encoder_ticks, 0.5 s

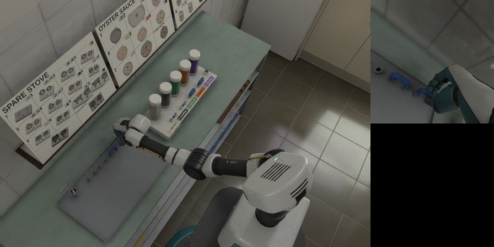R joints 43 -3 43 -8 -48 8, 665 -202 54, 0 0 -100, 100 -7 0, 6, tips 15 36 124, 23 56 125, 5 56 125, -10 40 61, -21 40 55. Torso joints 452. Base. Camera 113 361 1485, 20 -47 -86, -86 -51 8
2532,2009,2532,1961,1497,2144,6,15,36,124,23,56,125,5,56,125,-10,40,61,-21,40,55,452,0,0,2048

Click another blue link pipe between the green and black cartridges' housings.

2426,2051,2813,2025,1326,2089,0,17,60,115,21,43,120,5,45,119,-10,41,57,-21,40,53,452,0,0,2048
